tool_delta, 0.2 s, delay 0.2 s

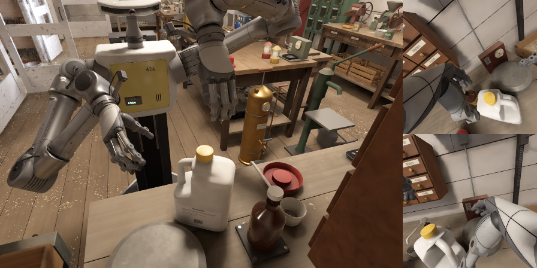R -135 373 457, 74 66 -9, -2 -12 -99, 104, tips 8 -20 127, 25 124 128, 7 124 129, -11 125 124. L 26 270 487, 0 100 1, -31 -1 95, 69, tips 12 -9 134, 25 -94 136, 6 -94 135, -11 -94 131. Camera 1516, 1 58 81, 100 -1 0

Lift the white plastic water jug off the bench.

R482480543487536513500t500499500i500501500m500500500r500500500 L520475529501500500501t500501500i500500500m500500500r500499500
